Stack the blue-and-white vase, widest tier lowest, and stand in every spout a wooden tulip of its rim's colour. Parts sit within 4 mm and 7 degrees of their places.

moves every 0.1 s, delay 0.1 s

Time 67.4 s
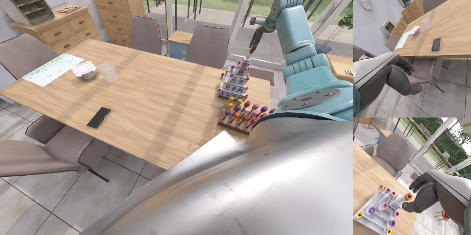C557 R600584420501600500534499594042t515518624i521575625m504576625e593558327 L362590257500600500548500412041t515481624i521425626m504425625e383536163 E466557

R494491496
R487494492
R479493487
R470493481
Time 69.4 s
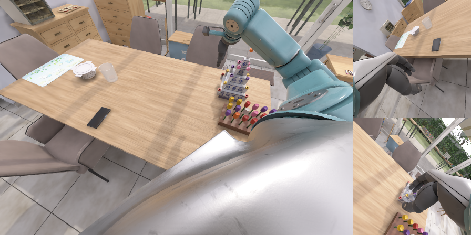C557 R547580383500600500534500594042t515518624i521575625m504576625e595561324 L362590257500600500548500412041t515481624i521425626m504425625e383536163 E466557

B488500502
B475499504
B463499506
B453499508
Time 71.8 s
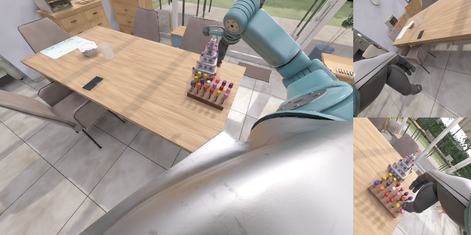C557 R546580383500600500534500594042t515518624i521575625m504576625e594561325 L362590257499600500548501412041t515481624i521425626m504425625e382536164 E465557

B487482504
B480472506
B473464508
B468458509
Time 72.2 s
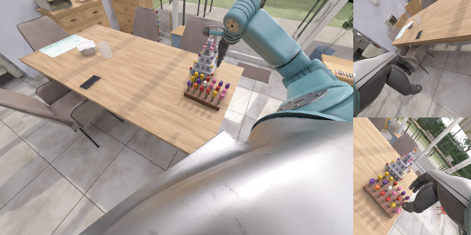C557 R547580383500600500534500594042t515518624i521575625m504576625e593561324 L362590257500600500548500412041t515481624i521425626m504425625e380536164 E466557

B465454510
B463451511
B462449511
B462450511
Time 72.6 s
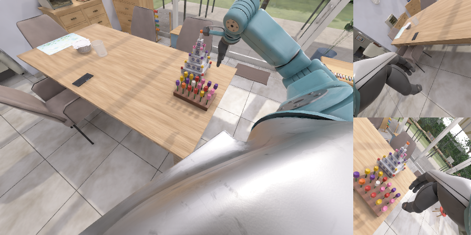C557 R547580383500600500534500594042t515518624i521575625m504576625e592561324 L362590257500600500548500412041t515481624i521425626m504425625e379536164 E466557

B464453511
B468457510
B472462508
B477470506
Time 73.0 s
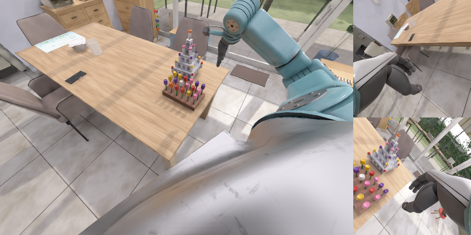C557 R546580383500600500534500594042t515518624i521575625m504576625e593561324 L362590257500600500548500412041t515481624i521425626m504425625e380536164 E466557

B483478505
B490487503
B497494501
B501493501
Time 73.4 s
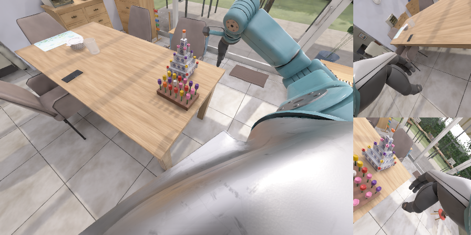C557 R546580383500600500534500594042t515518624i521575625m504576625e594561324 L362590257499600500548500412041t515481624i521425626m504425625e382536163 E465557

B503483503
B505470506
B507458508
B508449509
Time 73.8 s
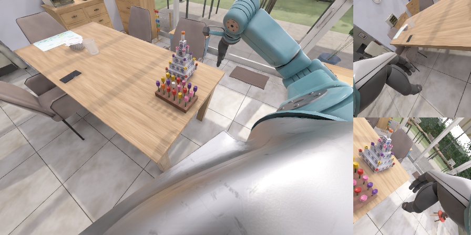C557 R547580383500600500534500594042t515518624i521575625m504576625e594561323 L362590257500600500548500412041t515481624i521425626m504425625e382536162 E466557

B509444509
B510440510
B511439511
B511441511
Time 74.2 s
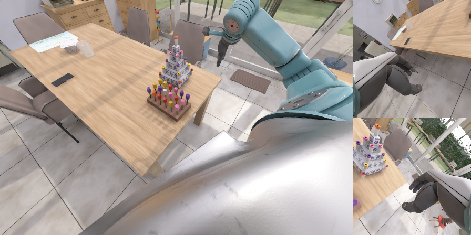C557 R547580383500600500534500594042t515518624i521575625m504576625e593561321 L362590257500600500548500412041t515481624i521425626m504425625e380536161 E466557

B510445510
B508450509
B506458507
B505469505
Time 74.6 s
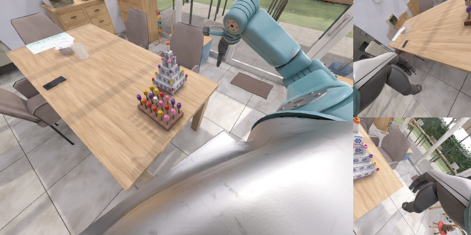C557 R547580383500600500534500594042t515518624i521575625m504576625e594561322 L362590256500600500548500412041t515481624i521425626m504425625e381536162 E466557

B504481504
B502492502
B503495501
B508489502
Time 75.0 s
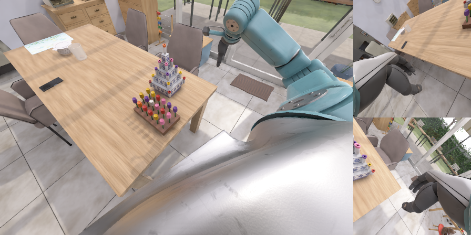C557 R547580383500600500534500594042t515518624i521575625m504576625e595561324 L362590256500600500548500412041t515481624i521425626m504425625e383536163 E466557

B516478505
B523469507
B528461509
B532456510
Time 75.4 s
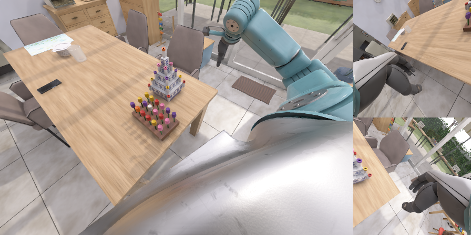C557 R547580383500600500534500594042t515518624i521575625m504576625e595561321 L362590256500600500548500412041t515481624i521425626m504425625e382536161 E466557

B535452511
B537449511
B538449511
B537451511
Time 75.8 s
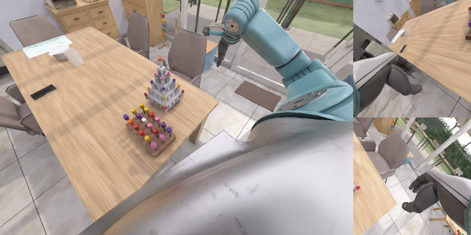C557 R547580383500600500534500594042t515518624i521575625m504576625e594561320 L362590256500600500548500412041t515481624i521425626m504425625e382536160 E466557

B534454510
B530458509
B526465508
B520473507
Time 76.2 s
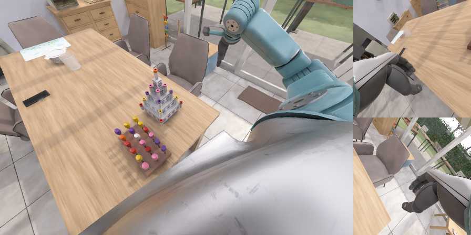C557 R547580383500600500534500594042t515518624i521575625m504576625e595561321 L362590256500600500548500412041t515481624i521425626m504425625e382536161 E466557

B514481505
B507490502
hold
hold
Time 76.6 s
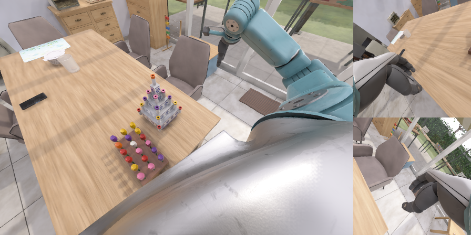C557 R547580383500600500534500594042t515518624i521575625m504576625e595561324 L362590256500600500548500412041t515481624i521425626m504425625e383536162 E466557

hold
hold
hold
hold
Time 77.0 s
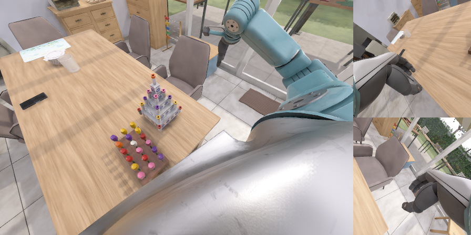C557 R547580383500600500534500594042t515518624i521575625m504576625e595561324 L362590256500600500548500412041t515481624i521425626m504425625e383536163 E466557

hold
E503500
E519500
E548500
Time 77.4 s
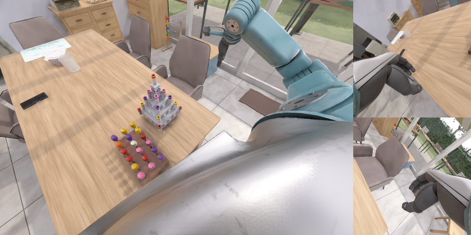C557 R548580382500600500535500594042t515518624i521575625m504576625e596561323 L362590258500600500547500412041t515481624i521425626m504425625e383536164 E466557

E579500
E599500
E600500
E580500
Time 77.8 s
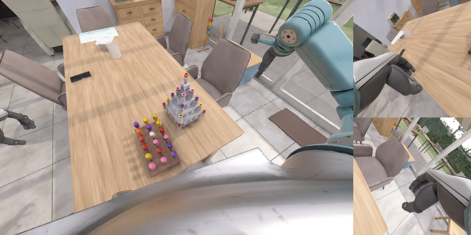C557 R594580358500600500564500577042t515518624i521575625m504576625e619561286 L377590301500600500516500401041t515481624i521425626m504425625e365536206 E485557

hold
hold
hold
hold
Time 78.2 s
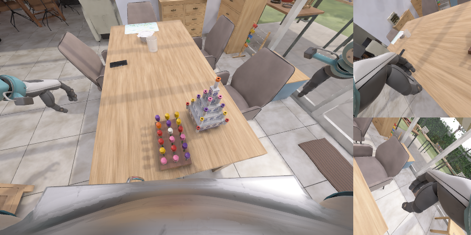C557 R617580334500600500579500561042t515518624i521575625m504576625e627561258 L394590326500600500494500400041t515481624i521425626m504425625e362536235 E498557

hold
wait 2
R495503500500499500500t500501500i500499500
R488506499500497500500t501505500i500497500m500498500e502496498
R479510498500493500500t500502500i500498500e504490496
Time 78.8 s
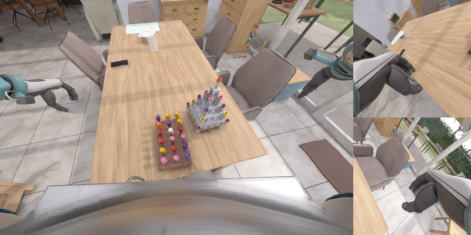C557 R616581334500600500579500562042t515518624i521575625m504576625e627561258 L394590326500600500494500400041t515481624i521425626m504425625e362536236 E498557

R471513497500490500500t500505500i500497500e504490496
R463517496500486500500t500499500i500499500e501499498
R459519497500483500500t500499500i500501500e497508502
R458520497500482501500i500501500
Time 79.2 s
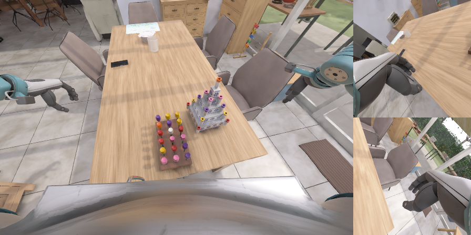C557 R603587332501600500567499574036t515522624i521572625m504574625e628559257 L394590326500600500494500400041t515481624i521425626m504425625e362536236 E498557

R461518497500482501500
R463516497500481501500
R464515498500481500500
R466515498500481500500
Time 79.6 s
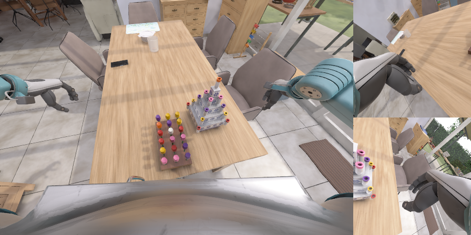C557 R586595331500600500544500590038t515520624i521573625m504574625e626564258 L394590326500600500494500400041t515481624i521425626m504425625e362536236 E498557

R467514498500481501500
R468513498500481501500
R468513498500481500500
R469513498500482500500e490516505
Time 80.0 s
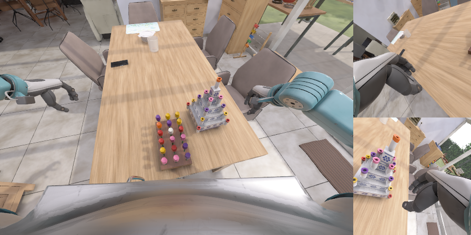C557 R572601330500600500517500599038t515520624i521573625m504574625e623570260 L394590326500600500494500400041t515481624i521425626m504425625e362536236 E498557

R469512498500482500500e489516505
R469512498500481501500
R470512499500481501500
R469512498499481500500
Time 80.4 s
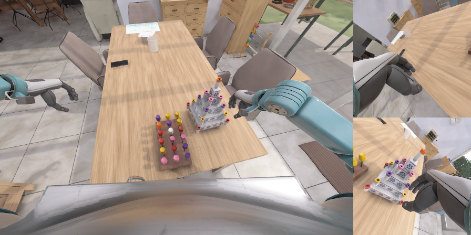C557 R558606329500600500489500599038t515520624i521573625m504574625e619576262 L394590326500600500494500400041t515481624i521425626m504425625e362536236 E498557

R469512498500481500500
R468512498500481500500
R468512498500482501500
R467512498500482501500
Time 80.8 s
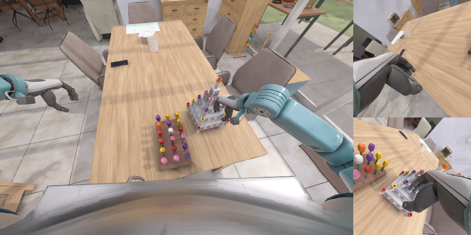C557 R544612328501600500461500592038t515520624i521573625m504574625e614581266 L394590326500600500494500400041t515481624i521425626m504425625e362536236 E498557

R466513498500481500500
R465513497500481500500
R464513497500481500500
R461515496500481501500
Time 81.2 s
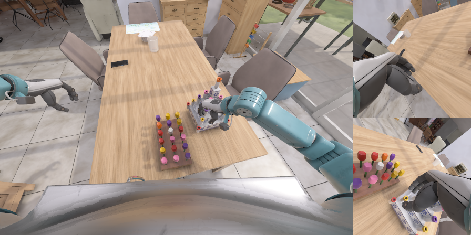C557 R530617327501600500437500578038t515520624i521573625m504574625e606586271 L394590326500600500494500400041t515481624i521425626m504425625e362536236 E498557

R459516496500482501500
R459516496500483500500
R461516496500485500500
R467516495500488500500
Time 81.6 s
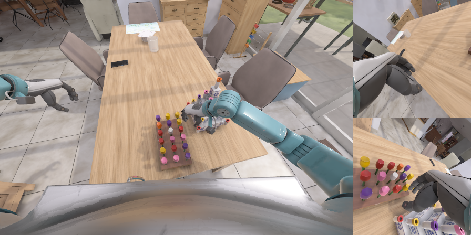C557 R512624325501600500419500558038t515520624i521573625m504574625e595591278 L394590326500600500494500400041t515481624i521425626m504425625e362536236 E498557

R476516496500492501500
R486514497500495501500
R494511499
R499507500500499500500
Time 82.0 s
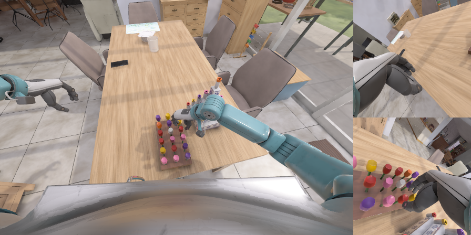C557 R503630324500600500413500549038t515520624i521573625m504574625e588594280 L394590326500600500494500400041t515481624i521425626m504425625e362536236 E498557

hold
hold
hold
R500505499
R500512498
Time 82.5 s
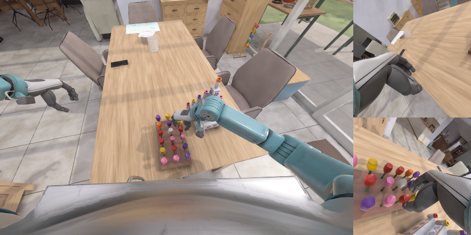C557 R503632324500600500412500548038t515520624i521573625m504574625e587594280 L394590326500600500494500400041t515481624i521425626m504425625e362536236 E498557

R500517499
R500519500
R500516500
R500510500
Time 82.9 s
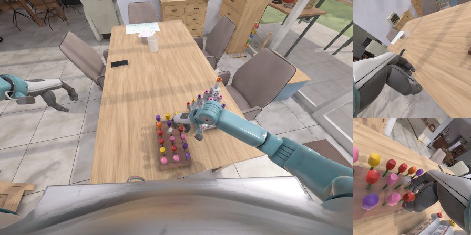C557 R503638324500600500412500548038t515520624i521573625m504574625e587596278 L394590326500600500494500400041t515481624i521425626m504425625e362536236 E498557

R500505500
hold
hold
hold
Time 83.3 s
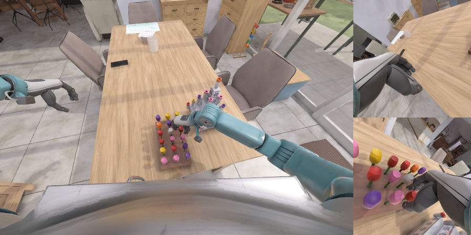C557 R503641324500600500413500548038t515520624i521573625m504574625e587597277 L394590326500600500494500400041t515481624i521425626m504425625e362536236 E498557

Rt501510500i500490500m500490500
hold
hold
hold
Rt500505500i500498500m500495499
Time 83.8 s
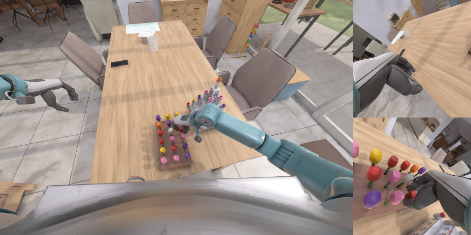C557 R503641324500600500413500548022t516528625i521564626m504566626e587597277 L394590326500600500494500400041t515481624i521425626m504425625e362536236 E498557

Rt500508500i500497500m500493499
Rt501510499i500497499m500492498
Rt501512497i500496498m500491497
Rm500491496
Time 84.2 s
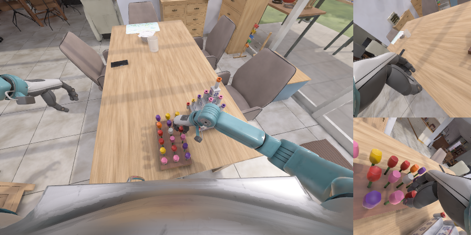C557 R503641324500600500413500548021t517528626i521564626m504564626e587597277 L394590326500600500494500400041t515481624i521425626m504425625e362536236 E498557

Rt499510496i499496498m500491495
hold
hold
R500495500
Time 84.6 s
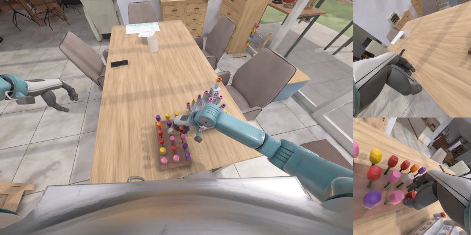C557 R503641324500600500413500548020t517527625i521563624m503562625e587597277 L394590326500600500494500400041t515481624i521425626m504425625e362536236 E498557

R500488500
R500480500
R500473500
R502468501
